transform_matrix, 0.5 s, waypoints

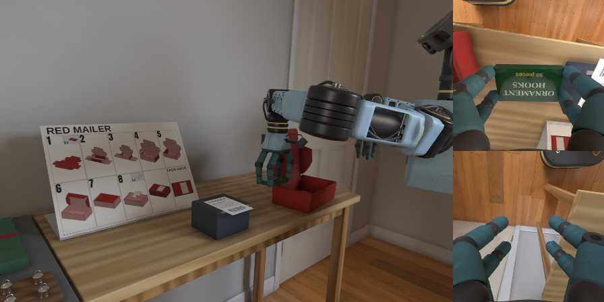R 340 -311 141, 0 0 -100, 0 100 0, 48, tips 19 -32 131, 19 32 131, -19 31 131, -19 -32 131. L 414 284 132, 0 1 -100, 0 100 1, 78, tips 19 48 131, 19 -47 131, -19 -47 131, -19 48 131. Base. Camera -44 1030 361, 64 -74 -18, -75 -66 4
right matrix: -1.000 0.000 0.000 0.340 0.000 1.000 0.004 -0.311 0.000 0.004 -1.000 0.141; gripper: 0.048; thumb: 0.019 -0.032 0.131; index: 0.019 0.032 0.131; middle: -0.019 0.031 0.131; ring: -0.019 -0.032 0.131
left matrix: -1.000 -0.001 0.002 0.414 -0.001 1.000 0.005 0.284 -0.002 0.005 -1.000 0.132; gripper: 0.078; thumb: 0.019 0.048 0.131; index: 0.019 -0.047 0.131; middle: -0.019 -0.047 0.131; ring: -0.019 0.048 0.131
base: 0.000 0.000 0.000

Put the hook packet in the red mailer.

right matrix: -1.000 0.001 0.000 0.340 0.001 1.000 0.006 -0.312 0.000 0.006 -1.000 0.140; thumb: 0.019 -0.031 0.131; middle: -0.019 0.032 0.131; ring: -0.019 -0.033 0.131
left matrix: -1.000 -0.012 -0.001 0.391 -0.012 1.000 -0.003 0.115 0.001 -0.003 -1.000 0.123; gripper: 0.063; thumb: 0.019 0.035 0.131; index: 0.019 -0.024 0.130; middle: -0.019 -0.025 0.130; ring: -0.019 0.026 0.131
